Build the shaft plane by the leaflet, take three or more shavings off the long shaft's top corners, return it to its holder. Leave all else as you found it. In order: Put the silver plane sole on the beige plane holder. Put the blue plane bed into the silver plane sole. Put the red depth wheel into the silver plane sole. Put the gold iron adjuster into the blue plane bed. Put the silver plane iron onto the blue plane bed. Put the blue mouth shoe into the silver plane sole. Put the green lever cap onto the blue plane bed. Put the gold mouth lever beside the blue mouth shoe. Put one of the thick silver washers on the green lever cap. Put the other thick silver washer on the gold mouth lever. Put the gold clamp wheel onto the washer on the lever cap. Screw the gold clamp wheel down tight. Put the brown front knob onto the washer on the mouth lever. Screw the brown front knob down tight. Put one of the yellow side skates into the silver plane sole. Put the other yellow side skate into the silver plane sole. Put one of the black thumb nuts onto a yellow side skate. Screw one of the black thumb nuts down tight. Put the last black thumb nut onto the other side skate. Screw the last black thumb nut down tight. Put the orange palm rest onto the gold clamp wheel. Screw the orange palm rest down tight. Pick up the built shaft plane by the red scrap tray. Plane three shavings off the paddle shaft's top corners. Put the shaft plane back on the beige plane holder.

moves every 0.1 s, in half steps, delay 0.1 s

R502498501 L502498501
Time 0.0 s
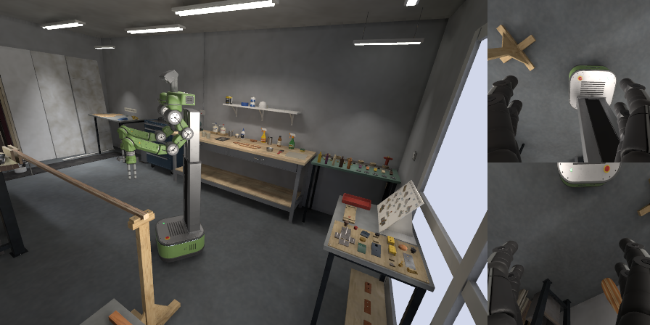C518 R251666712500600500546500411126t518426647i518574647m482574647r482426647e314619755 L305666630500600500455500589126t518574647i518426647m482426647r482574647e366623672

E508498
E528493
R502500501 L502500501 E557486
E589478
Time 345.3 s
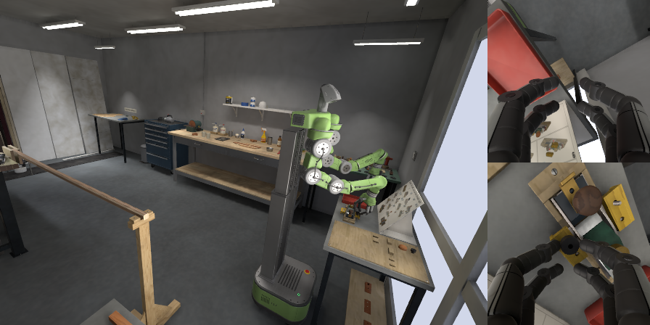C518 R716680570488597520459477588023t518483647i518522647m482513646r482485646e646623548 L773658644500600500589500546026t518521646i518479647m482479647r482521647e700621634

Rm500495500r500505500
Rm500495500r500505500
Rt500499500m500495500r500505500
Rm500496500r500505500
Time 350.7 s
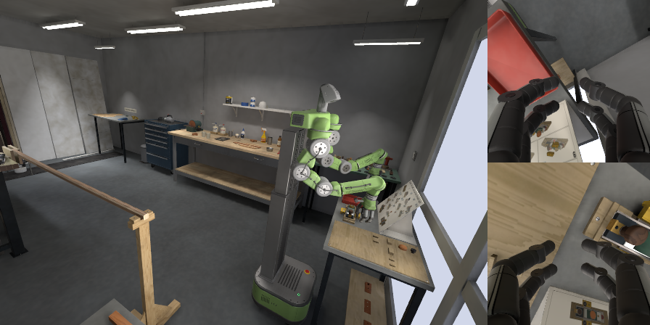C518 R703675539498599510504490599033t518475646i518524646m482525647r482475646e629625541 L772658644500600500589500546026t518521646i518479647m482479647r482521647e701621634

R564508415495490491500
R575506422495490491500
R580504427495492491500
R580504427495492491500
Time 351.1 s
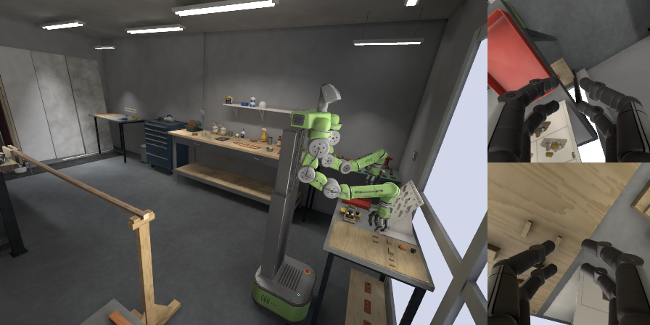C518 R717677521503600507496493600033t518475646i518524646m482525647r482475646e639625536 L773658644500600500589500546026t518521646i518479647m482479647r482521647e701621634

R578504428495492491500
R581504428497492490500
R581504428496490489500
R581504428494490490500
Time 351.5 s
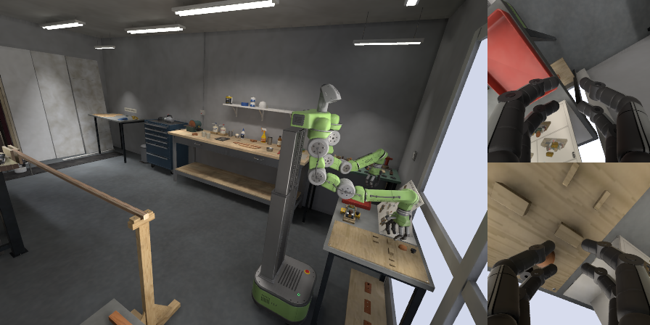C518 R735678505508600506489495599033t518475646i518524646m482525647r482475646e655620528 L772658644500600500589500546026t518521646i518479647m482479647r482521647e700621634

R579502432495492491500e573446458
R566500442495494491500e563444461
R547500457496496493500
R524500477497498495500
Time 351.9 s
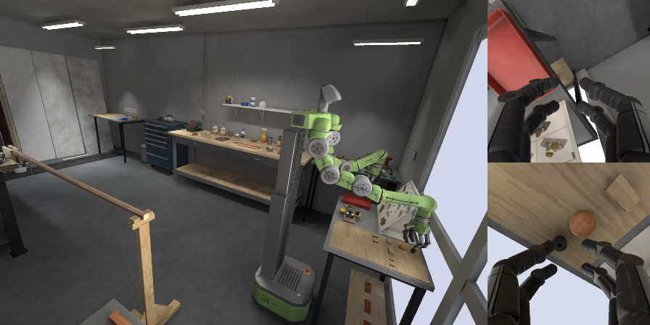C518 R751679492512599503483499599033t518475646i518524646m482525647r482475646e671609519 L773658644499600500589500546026t518521646i518479647m482479647r482521647e700621634

hold
hold
hold
hold
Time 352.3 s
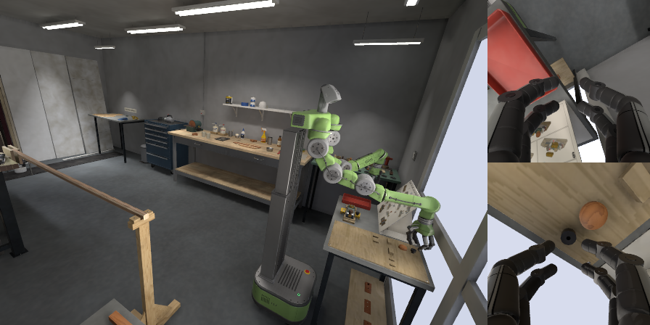C518 R753679490514599502482500598033t518475646i518524646m482525647r482475646e674607517 L772658644500600500589500546026t518521646i518479647m482479647r482521647e700621634

hold
hold
hold
hold
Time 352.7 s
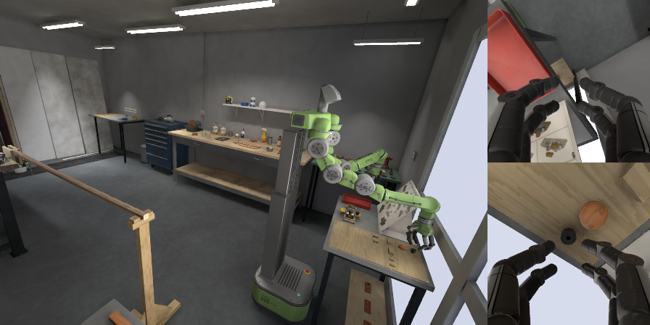C518 R754679490514599502482500598033t518475646i518524646m482525647r482475646e673607517 L773658644499600500589501546026t518521646i518479647m482479647r482521647e700621634

R497514502e503514498
R498528501
R498530501
R499520498
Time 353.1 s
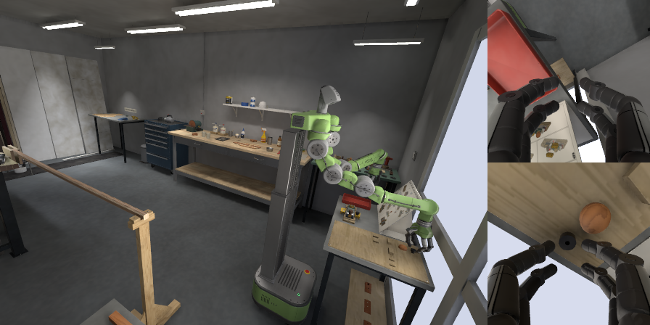C518 R754683490514599502482500598033t518475646i518524646m482525647r482475646e674610517 L772658644500600500589500546026t518521646i518479647m482479647r482521647e700621634

R496514500
hold
hold
hold
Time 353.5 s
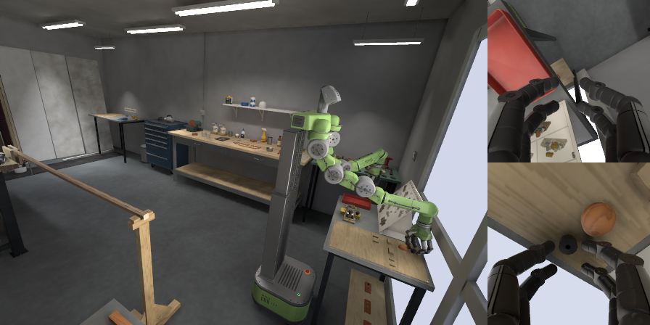C518 R754686490514599502482500598033t518475646i518524646m482525647r482475646e674610517 L773658644499600500589500546026t518521646i518479647m482479647r482521647e700621634

hold
hold
R496496500
hold
hold
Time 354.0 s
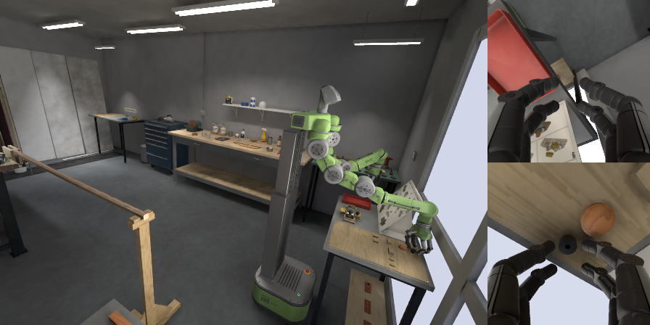C518 R754686490514599502482500598033t518475646i518524646m482525647r482475646e674610517 L773658644499600500589500546026t518521646i518479647m482479647r482521647e700621634

hold
Rt500505500i500495500m500494500r500505500
Rt500510500i500489500m500489500r500511500
Rt500502500i500497499m500496499r500503499
Rt500505498i500491497m500491497r500509497
Rt501508497i500487495m500488495r500512495
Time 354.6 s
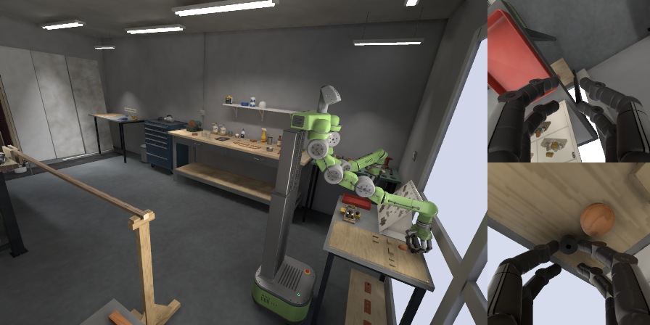C518 R754685490514599502482500598021t518481646i518518647m482517647r482482646e674610517 L772658644499600500589500546026t518521646i518479647m482479647r482521647e700621634

Rt500510497i500487496m500487496r500513496
R497490499r500508498
R497474499m500496499
R483466510500488500500i500488496
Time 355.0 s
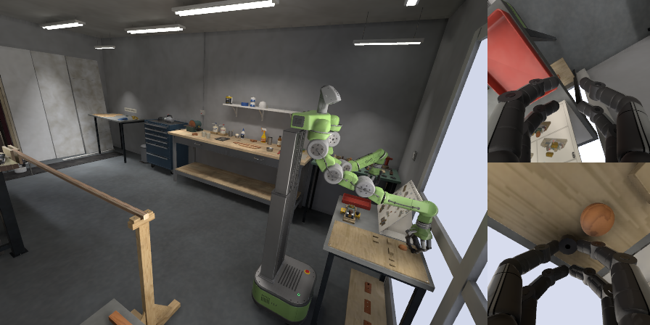C518 R754685490514599502482500598018t518483646i518516645m482507642r482493642e674610517 L773658644500600500589500546026t518521646i518479647m482479647r482521647e700621634

R458466531497466502500
R437470550493448504500
R425476562494434506500
R419484567494428506500
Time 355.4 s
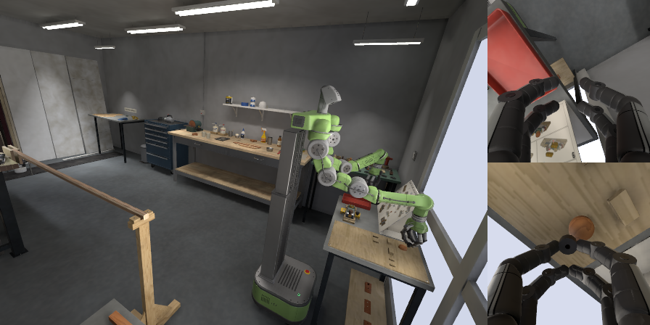C518 R747678496512599502461503592018t518482646i518516646m482506643r482493643e666614522 L773658644499600500589501546026t518521646i518479647m482479647r482521647e700621634

R419486567492426507500
R419486567495426507500
R419486567498426508500
R419486567498426508500
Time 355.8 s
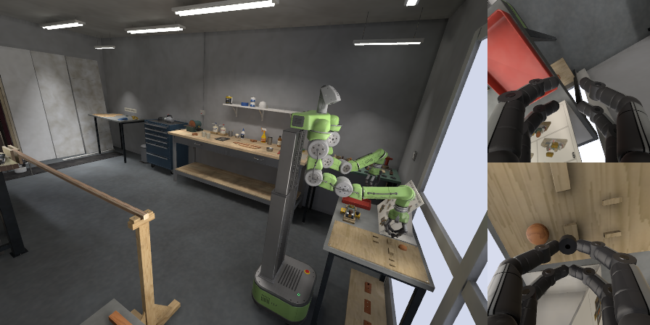C518 R729674511507600502419505558018t518482646i518516646m482506643r482493643e650619531 L772658644499600500589501546026t518521646i518479647m482479647r482521647e701621634

R420486569498426508500
R421486568498426508500
R422486570500428507500e442504524
R427486574502426508500e448514523
